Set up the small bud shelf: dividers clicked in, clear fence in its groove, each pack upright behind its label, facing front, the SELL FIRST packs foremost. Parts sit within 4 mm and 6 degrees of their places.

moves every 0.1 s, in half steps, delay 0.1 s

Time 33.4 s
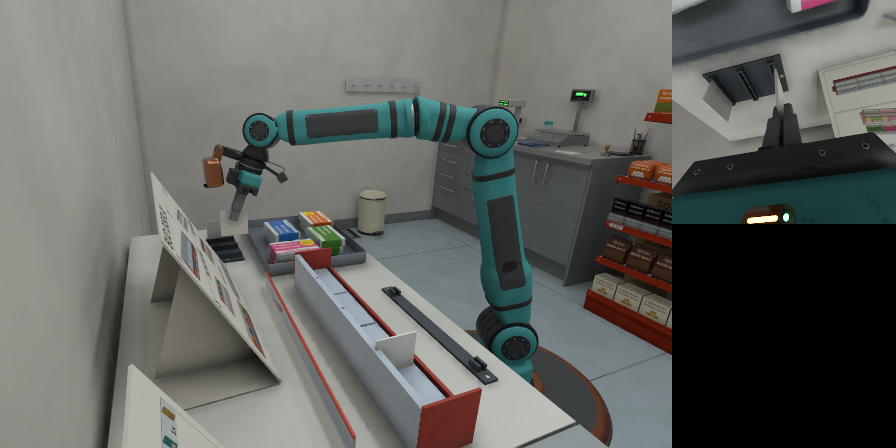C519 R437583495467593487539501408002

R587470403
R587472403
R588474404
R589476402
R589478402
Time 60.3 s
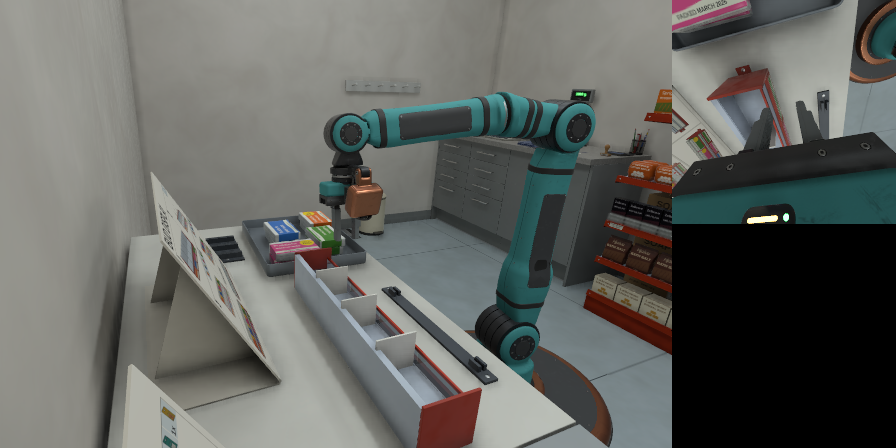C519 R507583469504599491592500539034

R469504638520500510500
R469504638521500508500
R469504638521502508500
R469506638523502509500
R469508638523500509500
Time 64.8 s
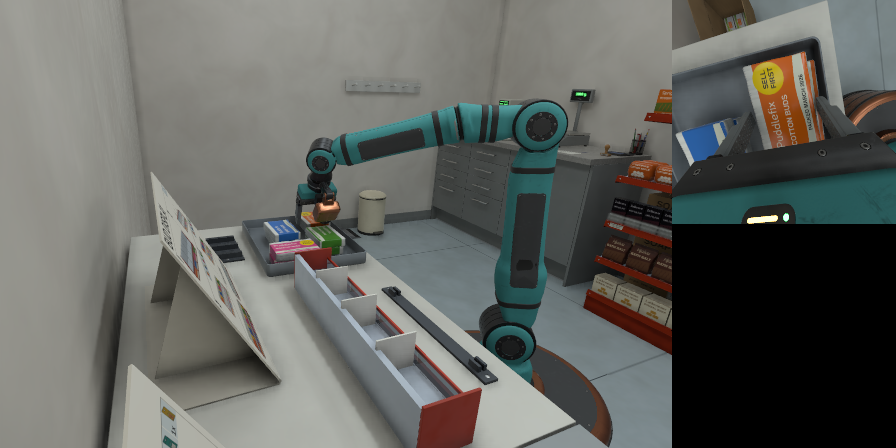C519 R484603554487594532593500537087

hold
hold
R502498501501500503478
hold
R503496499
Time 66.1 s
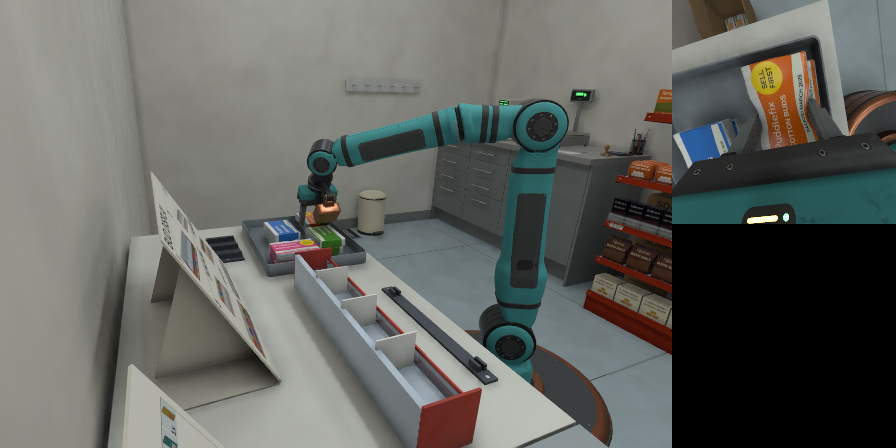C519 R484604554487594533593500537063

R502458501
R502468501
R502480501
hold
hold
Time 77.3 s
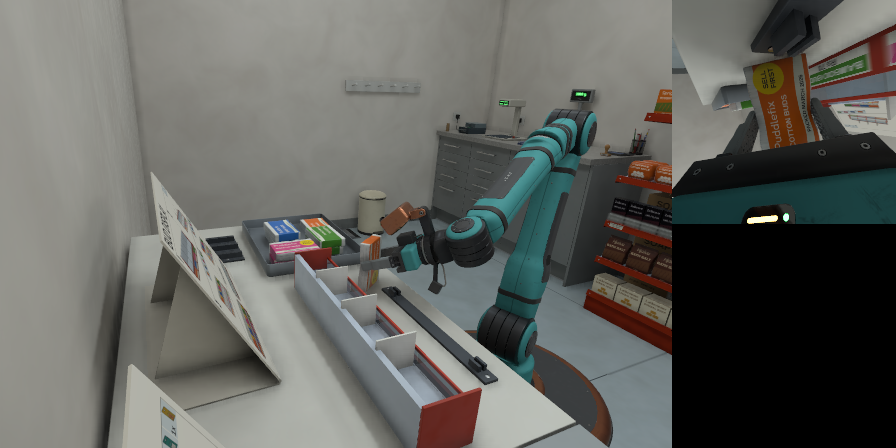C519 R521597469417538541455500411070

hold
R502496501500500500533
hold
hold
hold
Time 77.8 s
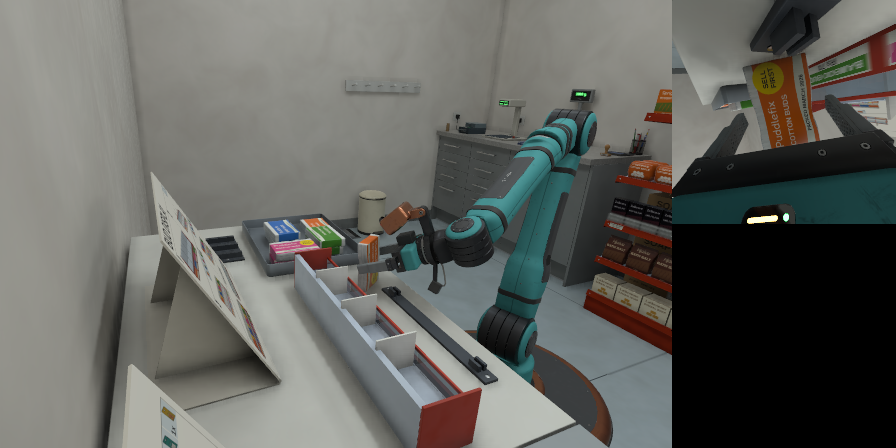C519 R521597469417538541455500411110

hold
hold
R501498503498500499500
R502498501498494496500
R500498500495486492500
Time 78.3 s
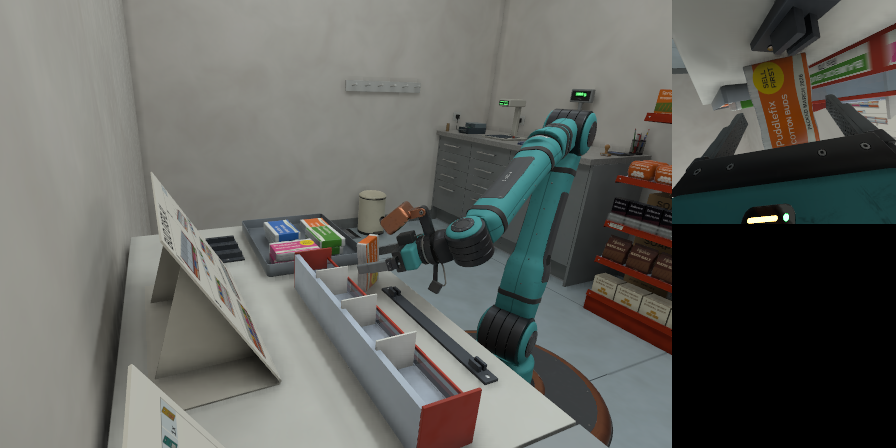C519 R521597469418539541455500411110

R503498499494476487500
R503500499492468481500
R503500499494462480500
R504500498495458478500
R504498498495458478500
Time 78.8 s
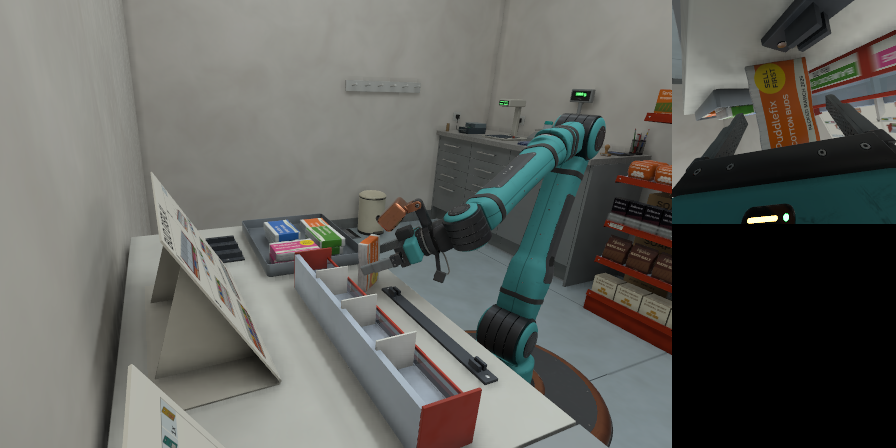C519 R521597468416549525472500404110

R505498499496458479500
R504498500497458482500
R504498500499460486500
R503496499500462488500
R503498499501466491500
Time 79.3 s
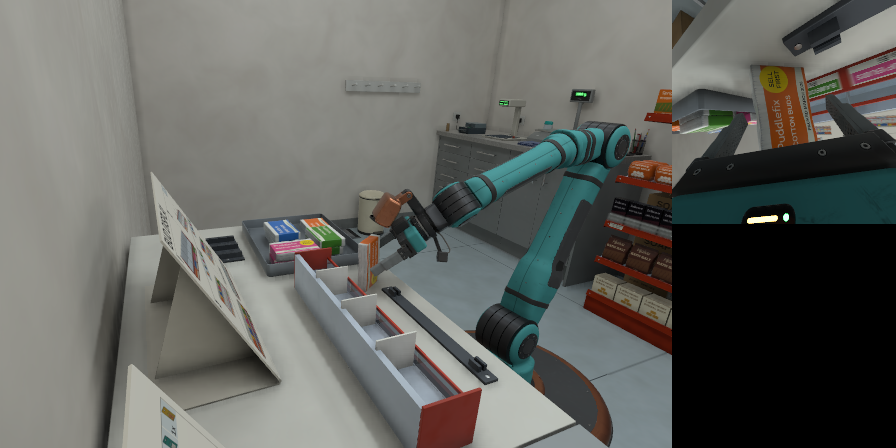C519 R522597468422562497504500400110

R502498501501468494500
R502498501500468496500
R502498501501468498500
R502498501500468500500
R502500501499468502500
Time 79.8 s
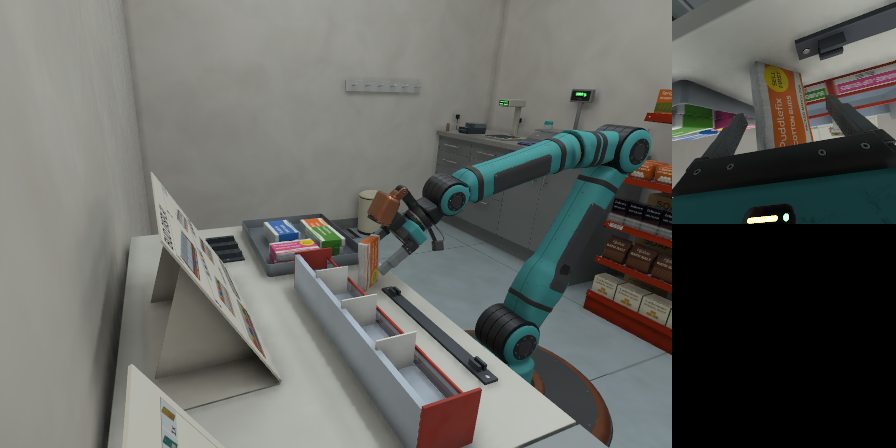C519 R522597468428566478529500404110

R501498503498468503500
R501498503496468507500
R501498503495468509500
R500500500493466512500
R500498500490462513460
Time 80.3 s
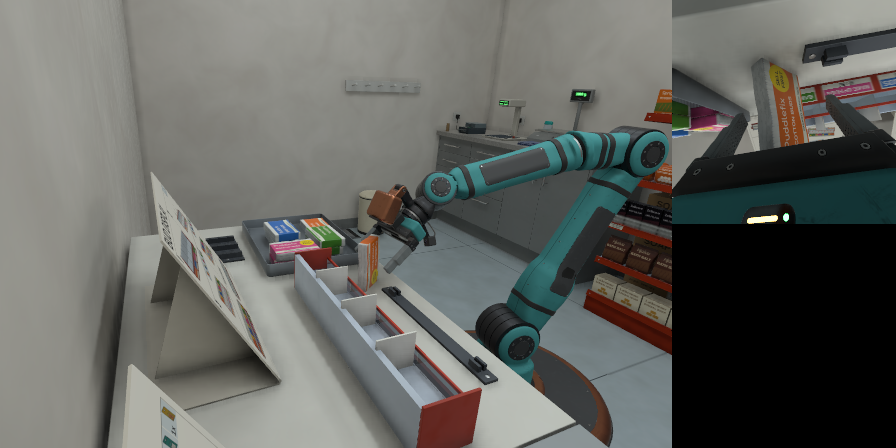C519 R522597468434563460552500414110

R499498502486460515460
R499496502482460517460
R499498502480462518479
R499496502479462520500
R498496503478464517500
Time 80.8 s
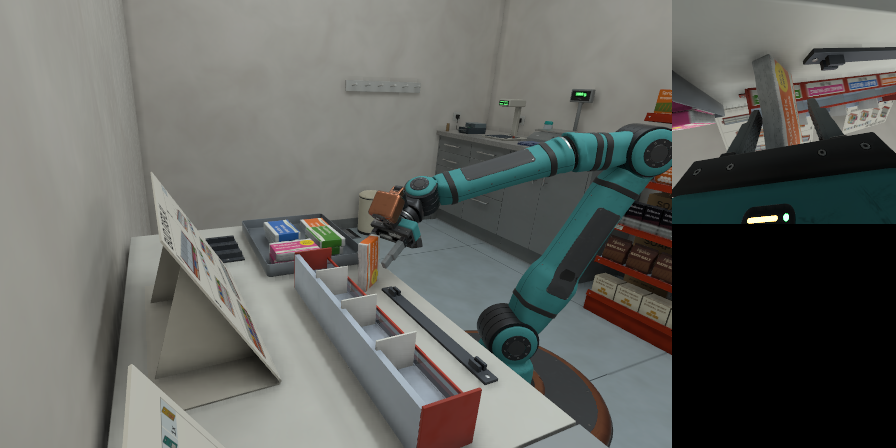C519 R522597468442550435574500433064

R498496503476464516500
R501498503479472511500
R501498503486478508500
R502498501492488505500
hold
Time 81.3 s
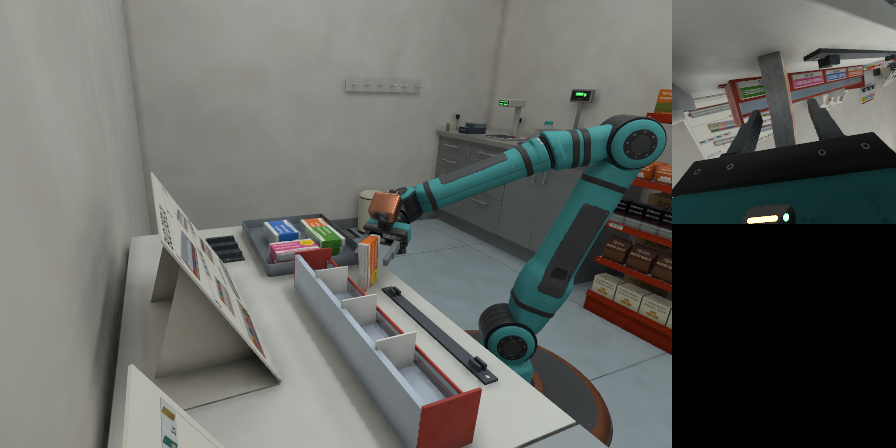C519 R522596469455532417588500453064

hold
hold
R503500499500500500480
R504500500500500500460
R504500500500500500460
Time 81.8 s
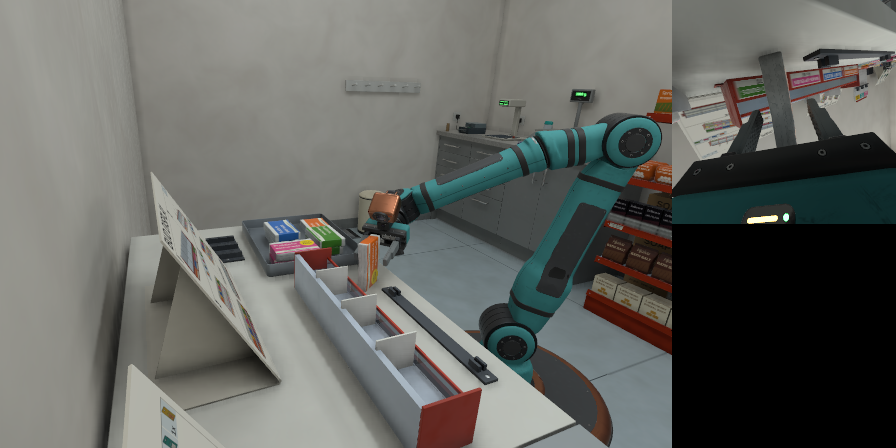C519 R522597469457531415589501455051

R503498502500500500476
hold
R502496501501500498500
R501492498505500496500
R499486497514500492500
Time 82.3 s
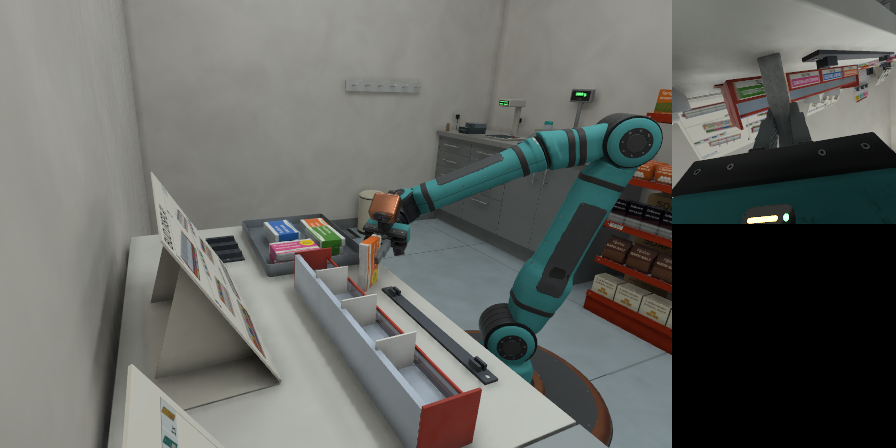C519 R522597469457532415589500455017

R497480493523500488500
R495476492533500485500
R496478491539500482500
R496480491542500481500
R496484491540500480500
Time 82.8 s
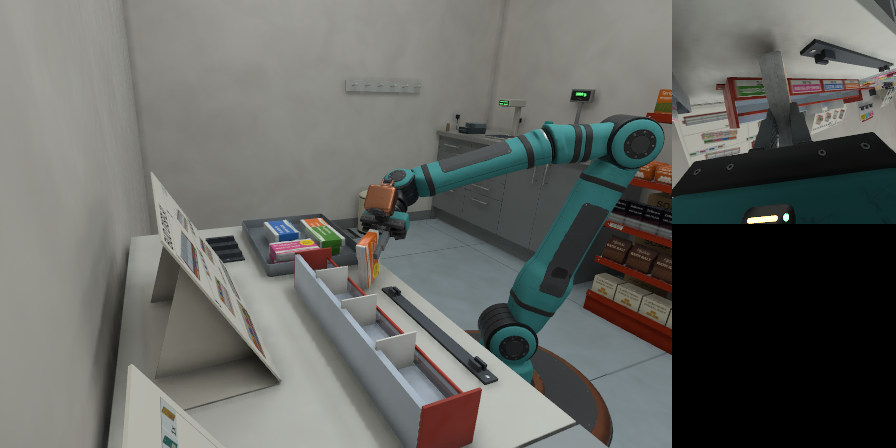C519 R521593467462554425589500455017

R495486490540500480500
R498484480540498480500
R502478466541494483500
R510462441537486485500
R516448419534480486500
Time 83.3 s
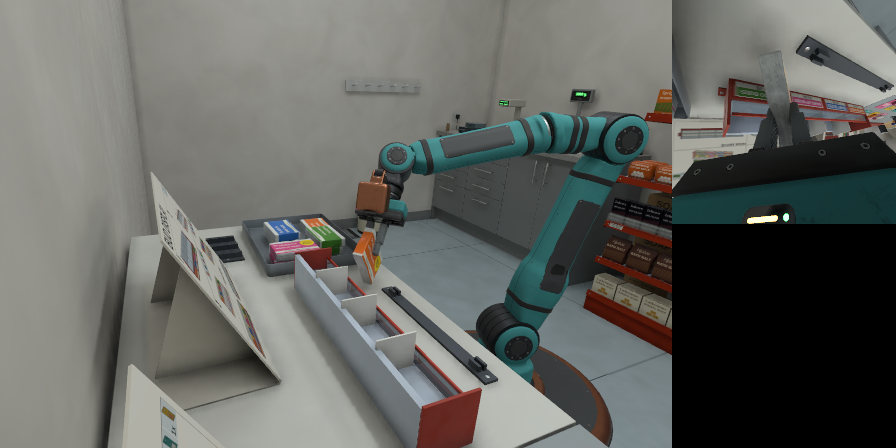C519 R520590462474580445590500457017

R520438400531476488500
R523438392528474489500
R525440389527472490500
R526446387526470492500
R524452386527470493500
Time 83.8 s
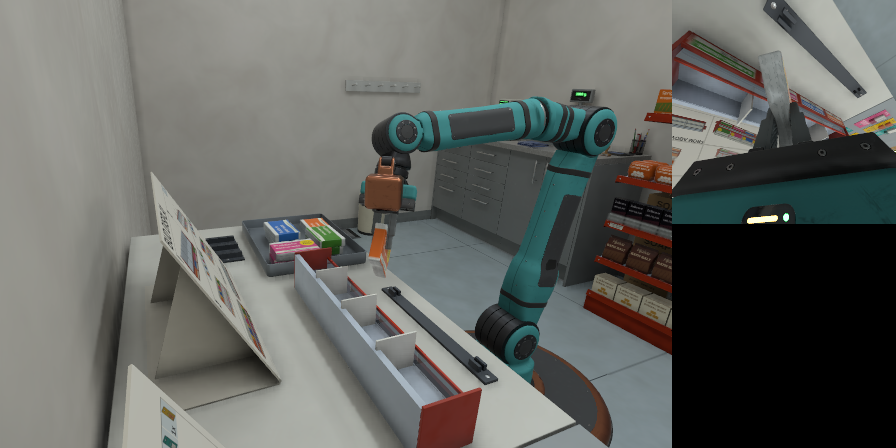C519 R525577439490593464597501475017

R523456383529468494500
R523462381531468495500
R524466379530468497500
R523472381530470497500
R523478381531468500500
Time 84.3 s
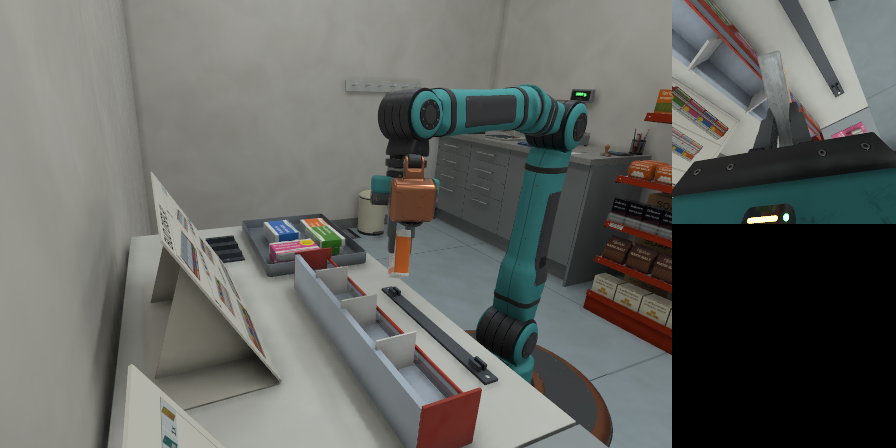C519 R529568413499599486600501498017

R521484380532468501500
R522490378531468502500
R520496377530470504500
R519502379531470507500
R517510382530470509500
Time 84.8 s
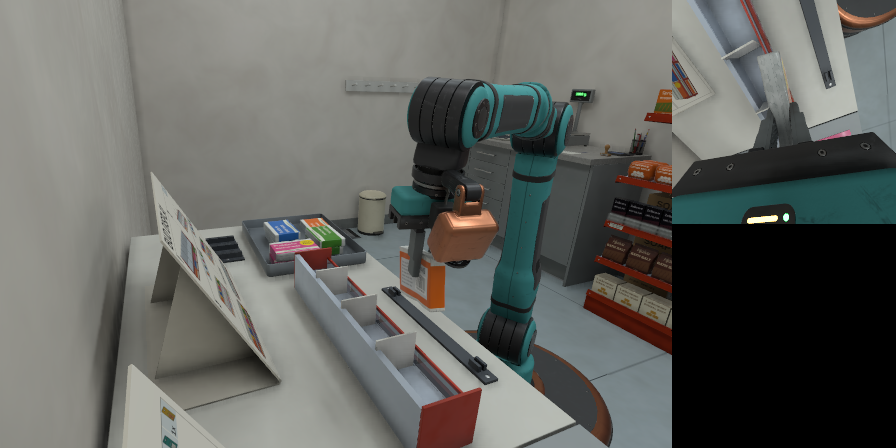C519 R533566385497599510597500523017

R514516392527472509500
R511524420519480507500
R507528453511488504500
R503520483504494500500
hold
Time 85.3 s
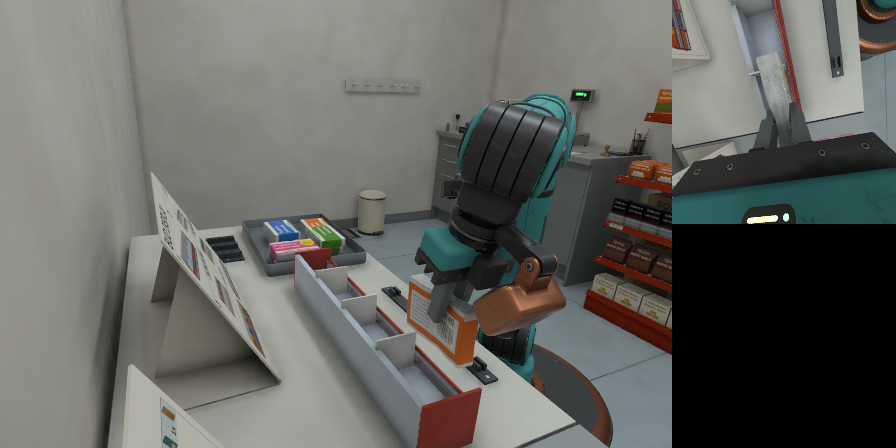C519 R536571366489596526592500539017

R499500502
hold
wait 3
R500498504
hold
R500496504
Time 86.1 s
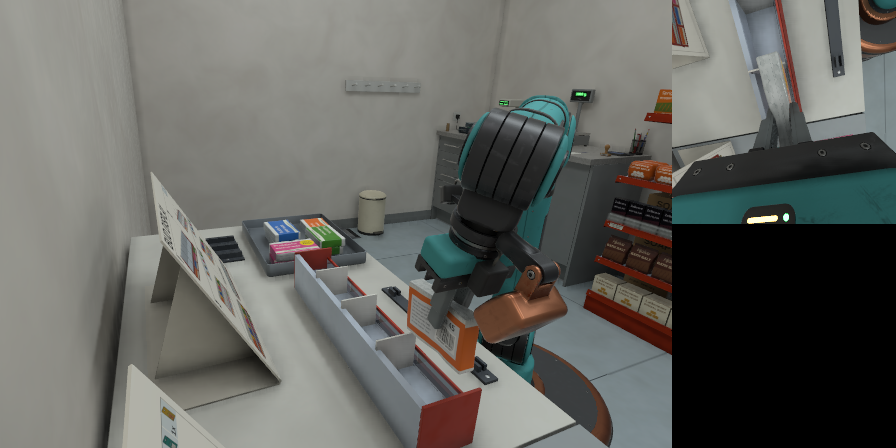C519 R536572365489596526592500539017

hold
hold
hold
R501512503
R501524503500502500500
R501534503
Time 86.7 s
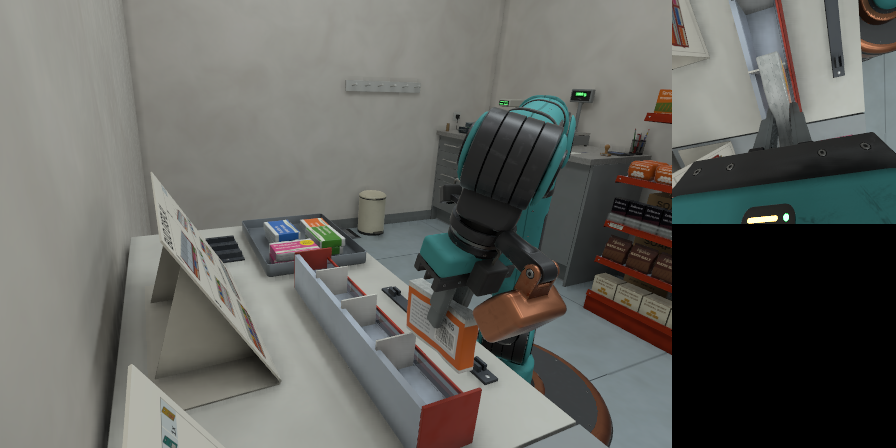C519 R535572366489596526592500539017

R498530503
R498520508
R496510511
R498514511502500501500
R500528504506500501500
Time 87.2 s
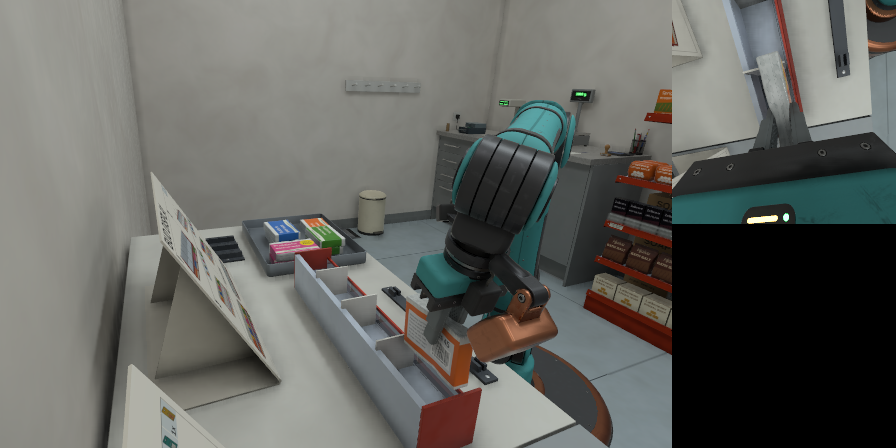C519 R535578366489596526592500538017

R503546499
R504558498
R504554500
R503542502
R501524503
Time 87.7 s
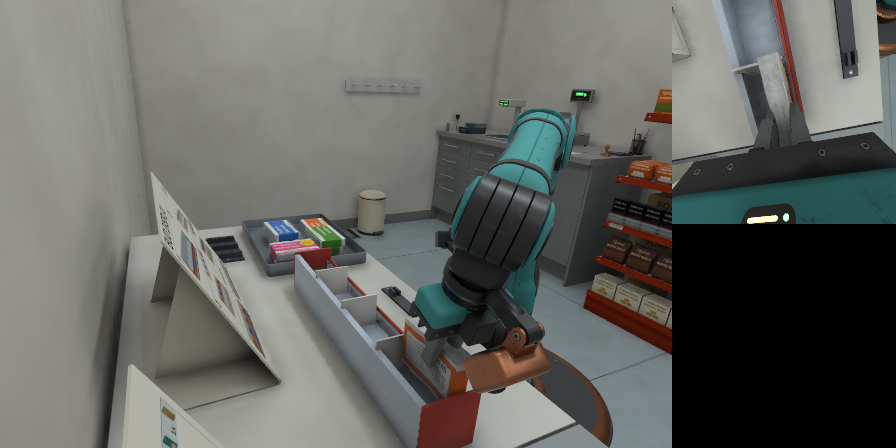C519 R535589366489595529592499538017

R501508503500500500511
hold
hold
hold
hold
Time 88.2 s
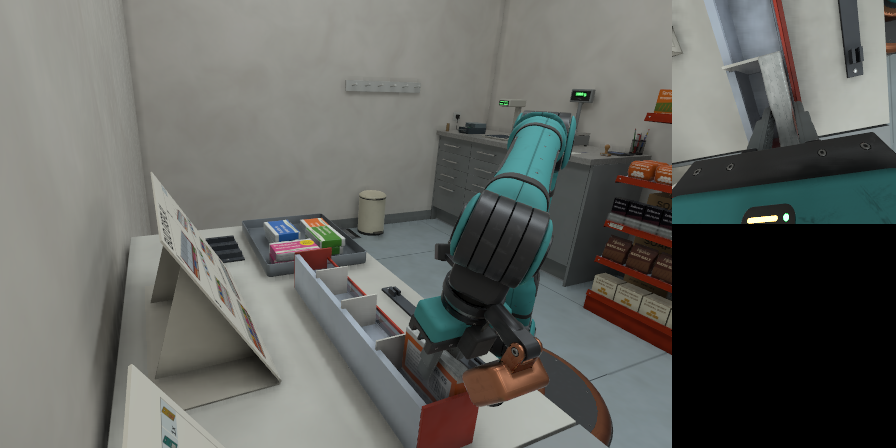C519 R536592366489595529592499538028

hold
R499476502
R498454503
R500428504
R498422511
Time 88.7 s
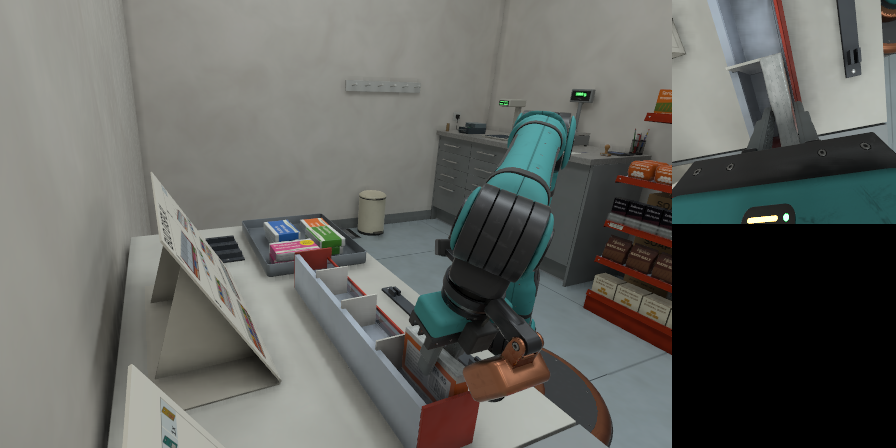C519 R535589366489595529592499538028

R490440543
R479466578
R471490614
R466502627500500500540
R465508633501500503540
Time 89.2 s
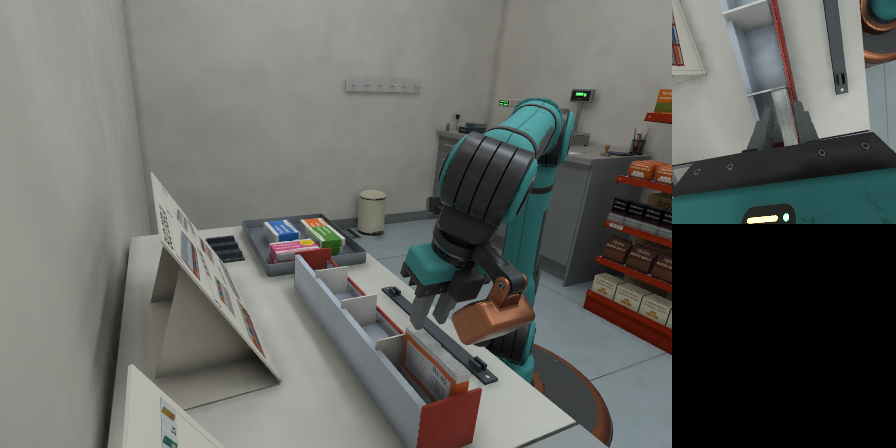C519 R532578377489595529592499538028

R465508633501500503540
R465508633502500501530
R465506633
R465508633
R466508634
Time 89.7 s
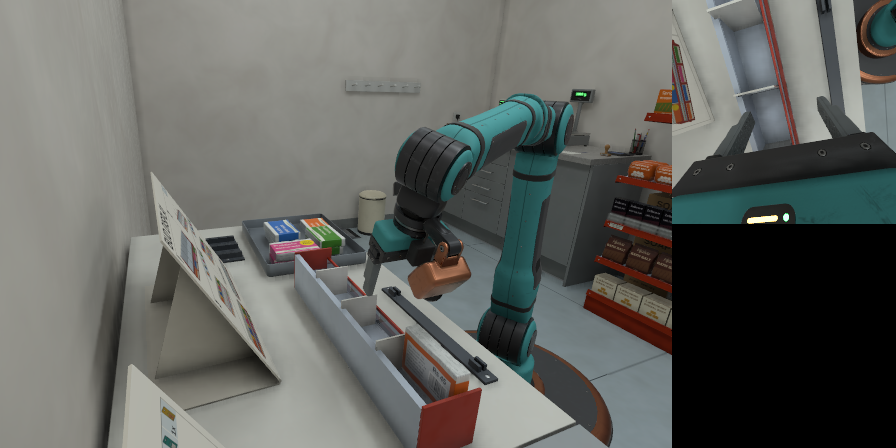C519 R525580407489595529592499538088

R466508634
R466508631501500503500
R466508631
R466506631
R465506633
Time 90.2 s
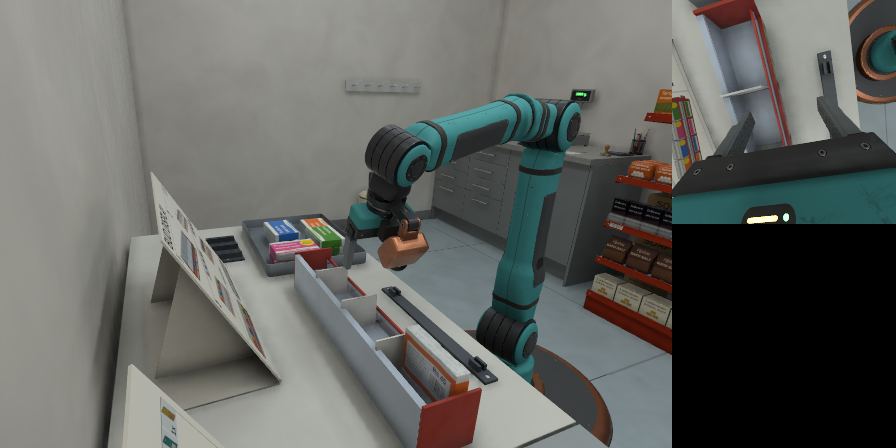C519 R517583436488595529592500538088

R465508633
R465508633503500502500
R466508631
R466508631
R465506633
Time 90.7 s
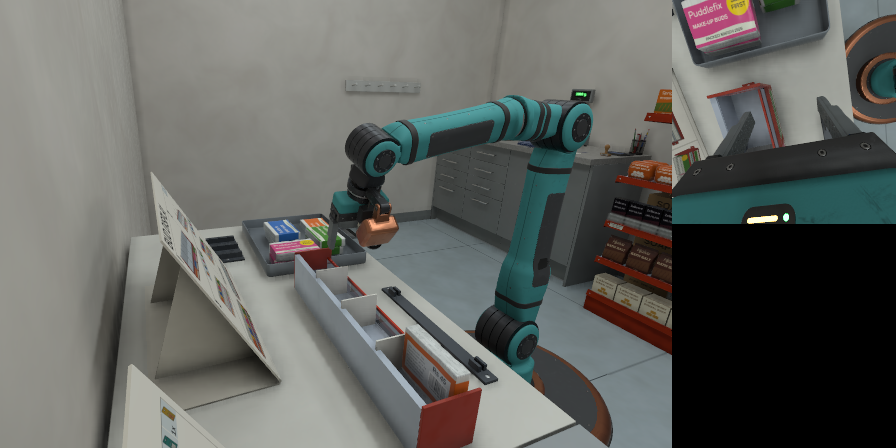C519 R509585466488595530592500538088

R465506633502498501500
R465506633
R465508633
R465508633503500502500
R465508628
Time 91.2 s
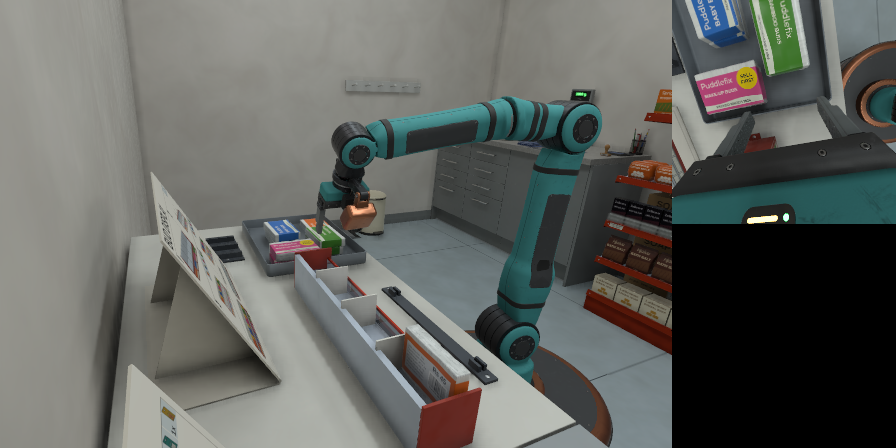C519 R501587495488595530592500539088

R467510620
R477520589
R486528555
R494524522
hold
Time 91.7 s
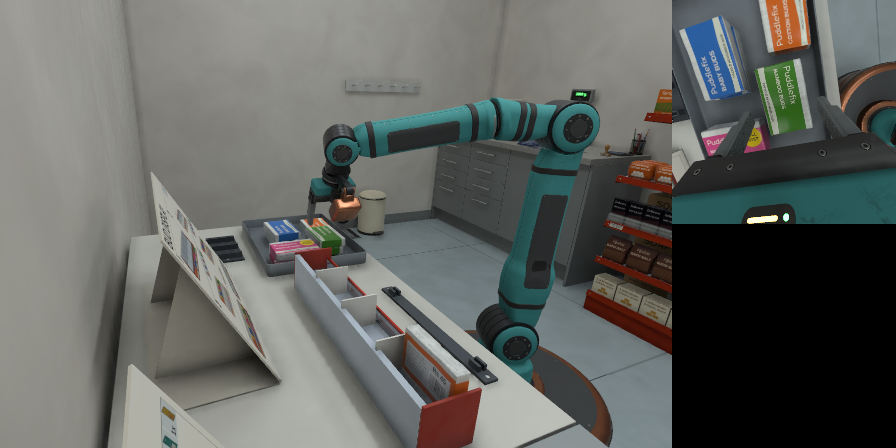C519 R495591518487594530592500539088

hold
hold
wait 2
R504498498
hold
hold
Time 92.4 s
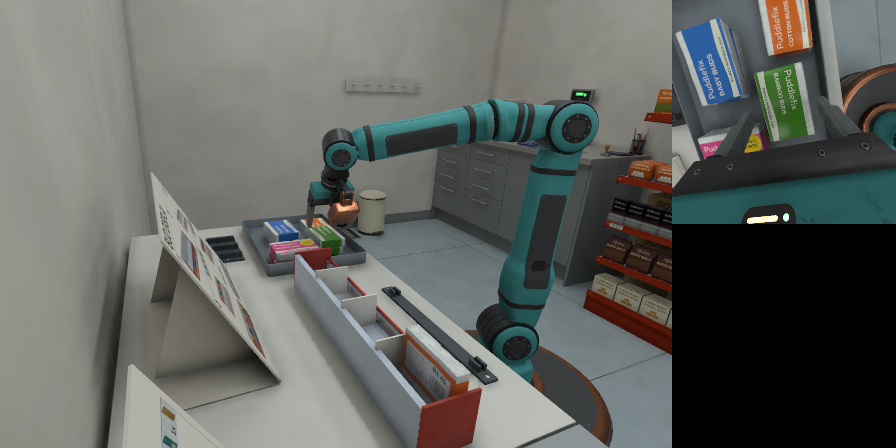C519 R495593519487594531592500539088

hold
R503518499
R504538500
R504552500
R504550500
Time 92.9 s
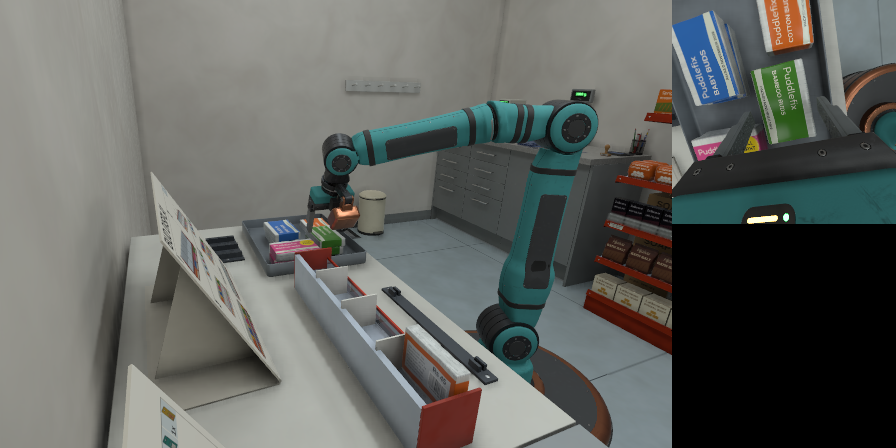C519 R495597519487594531592500539088

R503534499
R503520499
hold
hold
hold
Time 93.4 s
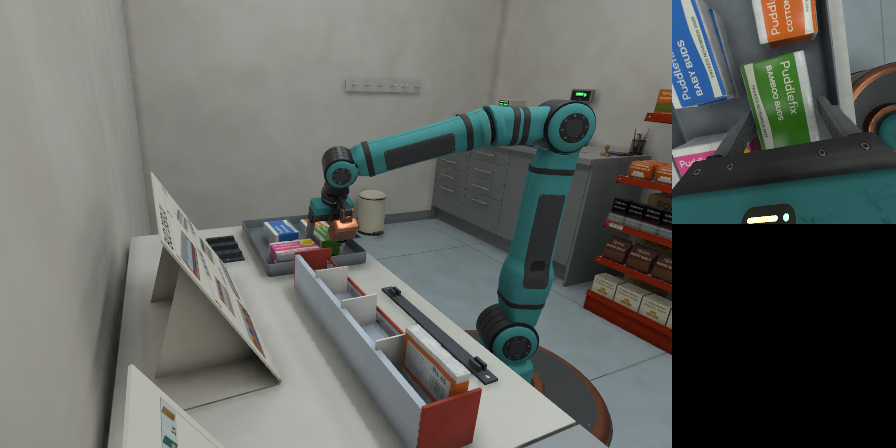C519 R495604519487594531592500539088

R503496499500500500476
hold
hold
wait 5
R502490501
R502476501
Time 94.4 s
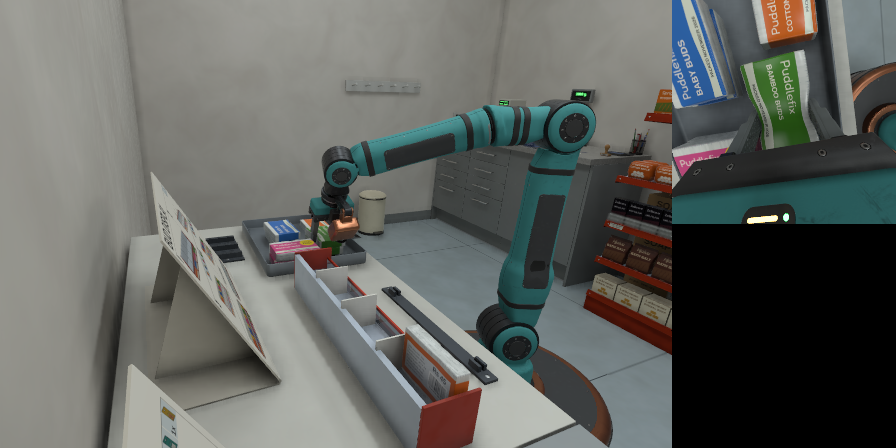C519 R495604519487594531592500539064

R502464501
R503460499
R504468500
R503480499
hold
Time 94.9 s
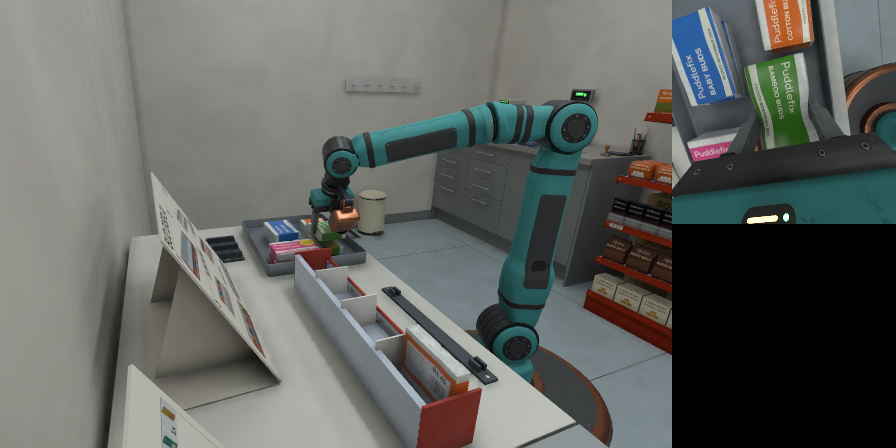C519 R495597519487594531592500539064

hold
hold
R508488495494504499500
R513480487489508496500
R521470477479514492500
R526466469471518490500
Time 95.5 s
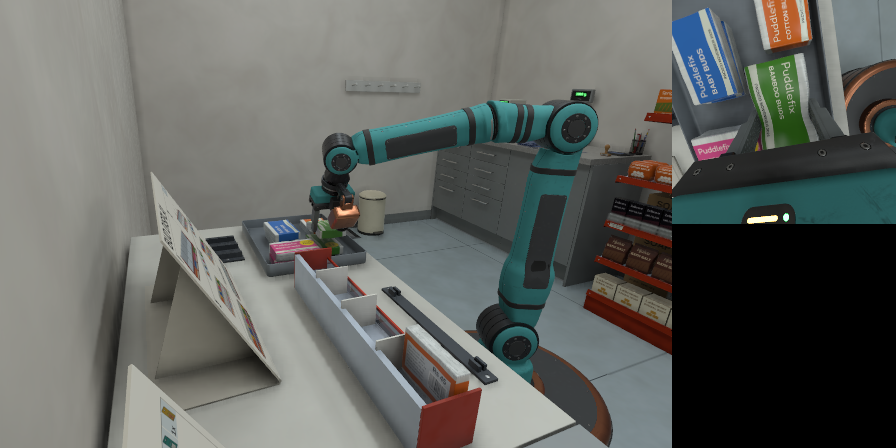C519 R496595518489595528593500537064

R529464464467522489500
R530466462464524490500
R528470461463524492500
R528474461461524491500
R529476459460524492500
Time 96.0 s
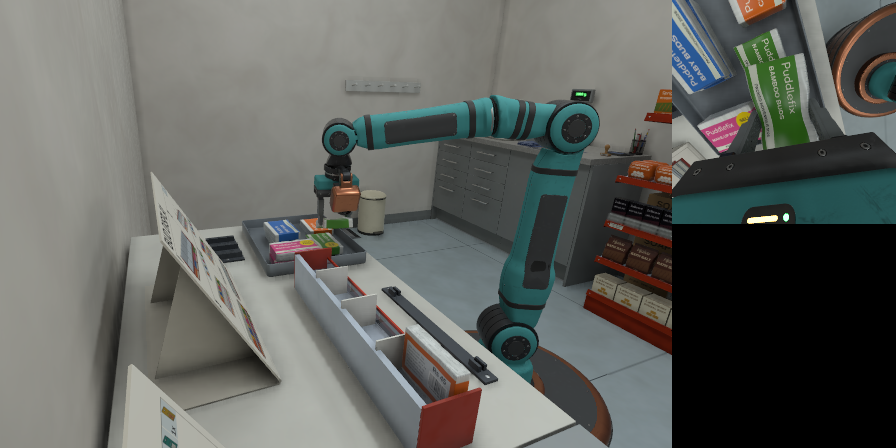C519 R501589510498600505598500522064

R529478459461524495500
R527480458462524498500
R526482460462524498500
R524484461462522498500
R525486462461522500500
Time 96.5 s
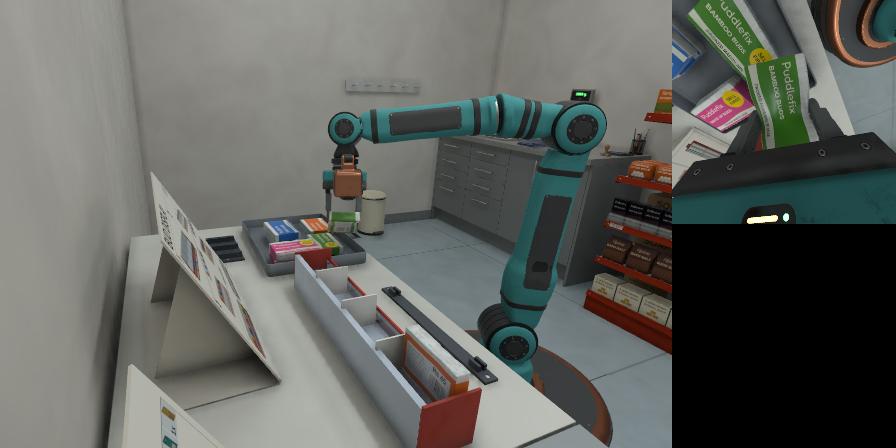C519 R507584501500597476600501503064

R525488462461524502500
R525490462460524504500
R523494462462524505500
R520496463461524507500
R522498464463524508500
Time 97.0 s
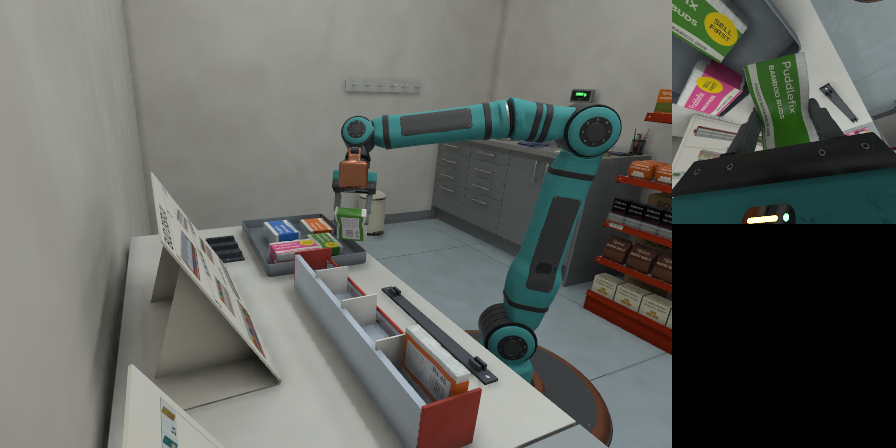C519 R512583492492585449599500485064

R522500464462524510500
R522502464463524511500
R521506466462524512500
R521510466464522513500
R520512467465524516500
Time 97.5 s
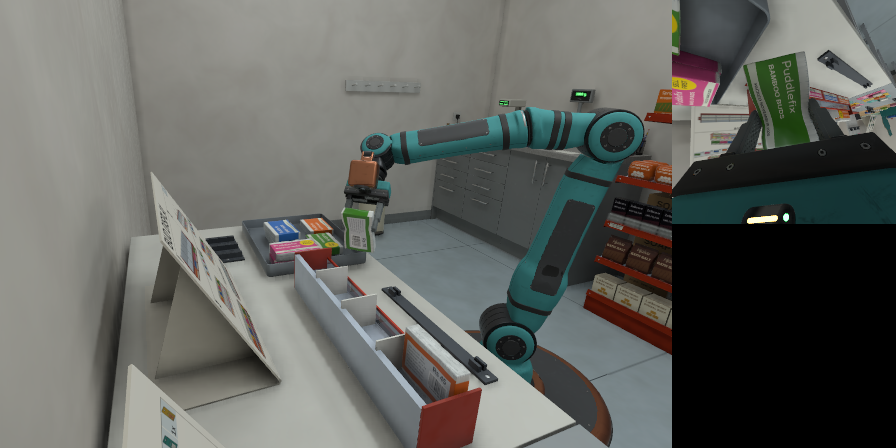C519 R516583484475566429594500466064

R519516469465524516500
R518522471466522517500
R516534477473518514500
R512544484482514510500
R507548492490508505500
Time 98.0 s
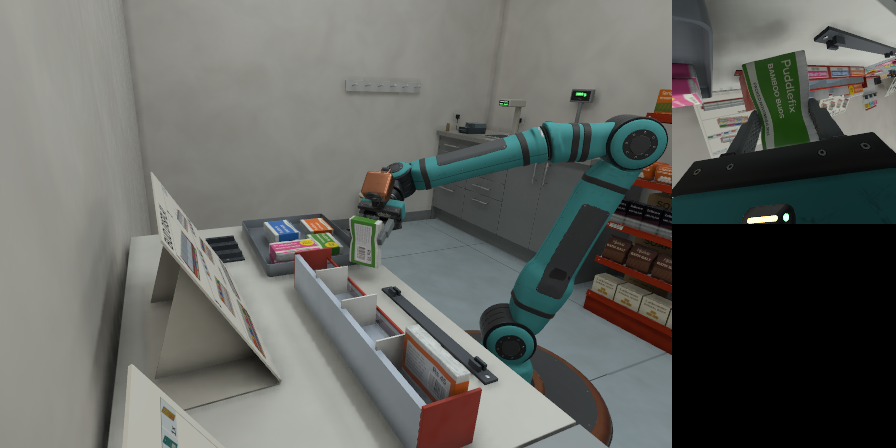C519 R519588477456542421587500451064

R504544498
R502530501
hold
hold
hold
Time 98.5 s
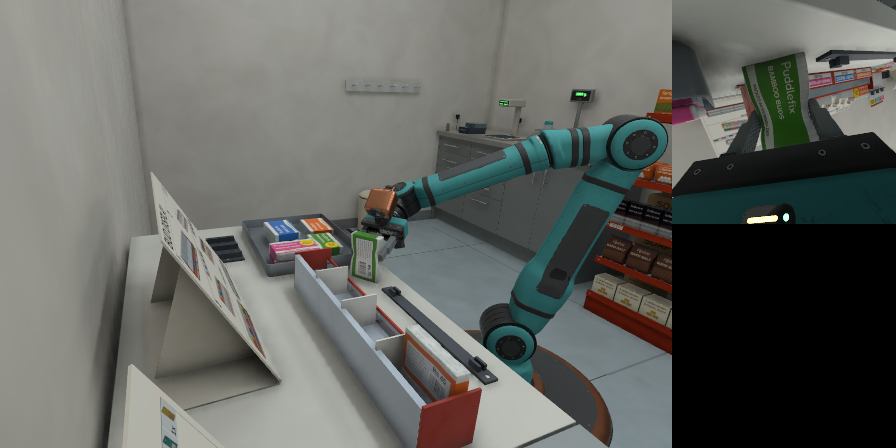C519 R520597476452537421585500448064

hold
hold
hold
R501498503
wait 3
R502498501500500500506
hold
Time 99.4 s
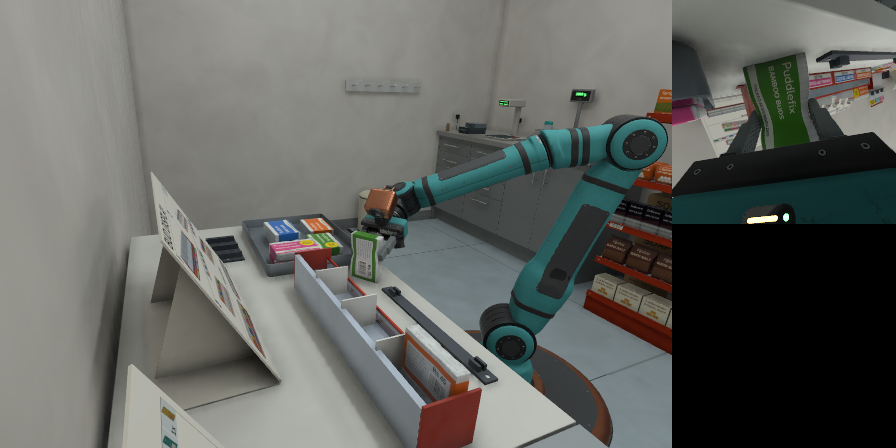C519 R520597476452538421585500448064

hold
hold
hold
hold
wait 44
R502498501500500500507
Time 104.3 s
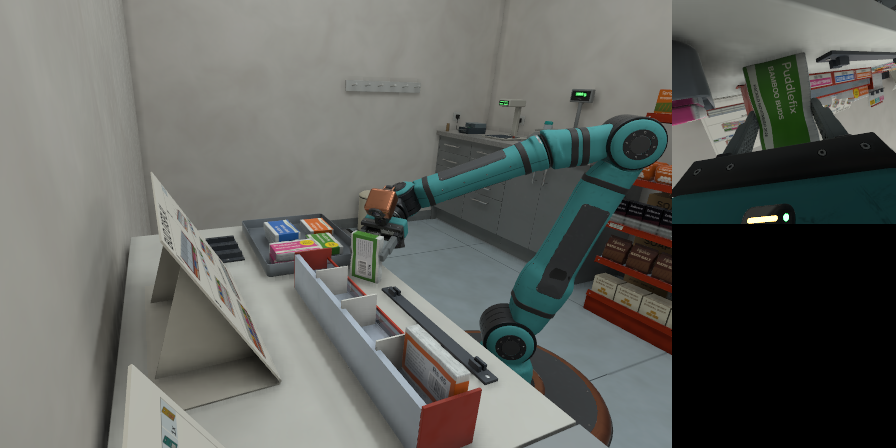C519 R520597476452538421585500448070

hold
R502498501499500502533
hold
hold
R501496503
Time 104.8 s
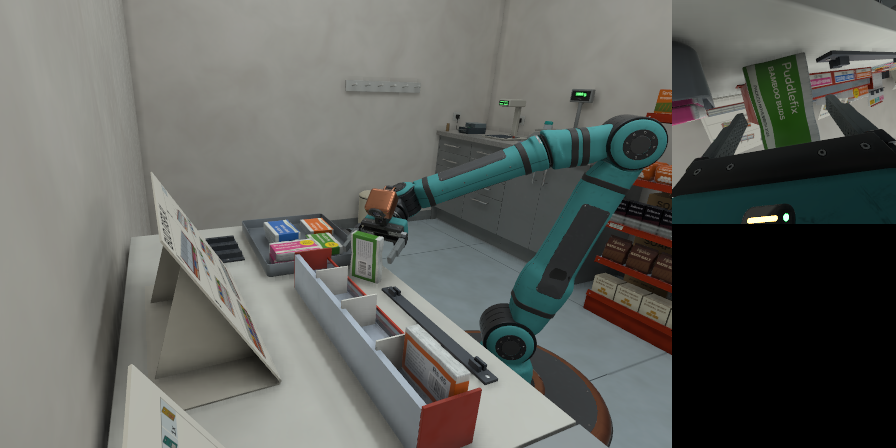C519 R520597476452537421585500448110

hold
hold
R502498501501502498500
R502498501504508498500
R502498501508514495500
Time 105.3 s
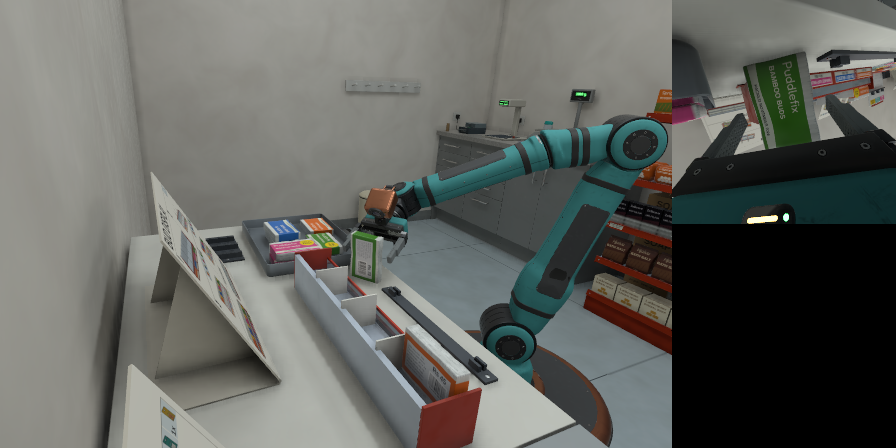C519 R520596476451538421585500447110

R501498503512524491500
R502500504516532489500
R502500504518538485500
R504500505518540485500
R502498504516542484500
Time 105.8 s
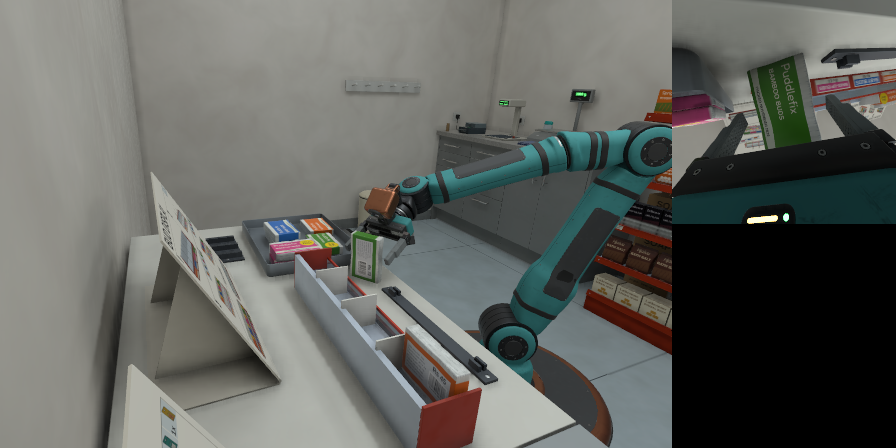C519 R520597476440550437572499431110

R504498505515542483500
R504498505512542484500
R504498505508540486500
R502498504506536490500
R502498501504534493500
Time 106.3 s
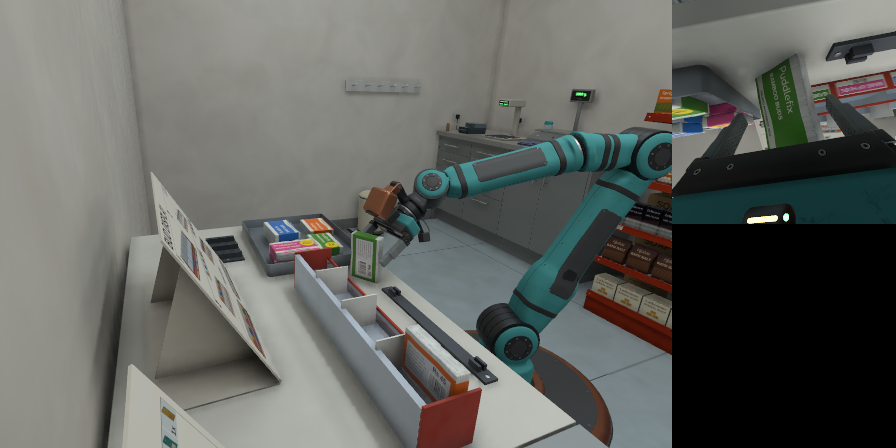C519 R521597477431563463547500412110

R502498501503532495500
R502498501502532497500
R502498501501532498500
R502500501500532500500
R502500501499532502500
